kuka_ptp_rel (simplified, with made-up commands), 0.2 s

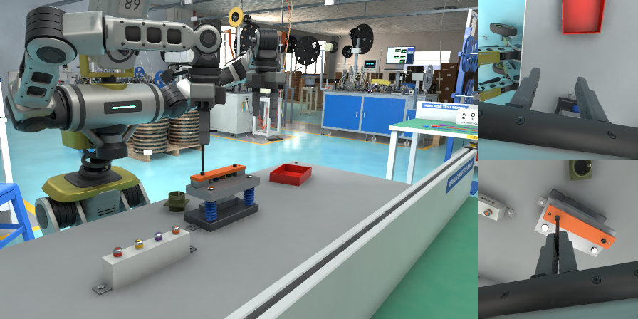R joints 124 10 -108 75 -55 89 19, 459 -17 997, 0 0 -100, -64 77 0, 5. L joints 141 63 -116 105 -63 104 -49, 375 310 1022, 0 0 -100, 100 0 0, 50. Torso joints 284. Base. Camera 1033 -564 1143, -63 74 -24, 75 66 2

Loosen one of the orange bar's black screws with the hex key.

R: PTP_REL {A1 2.02, A2 -0.43, A3 -3.21, A4 0.23, A5 2.71, A6 -1.81, A7 23.20}
R: GRIP(0.0)
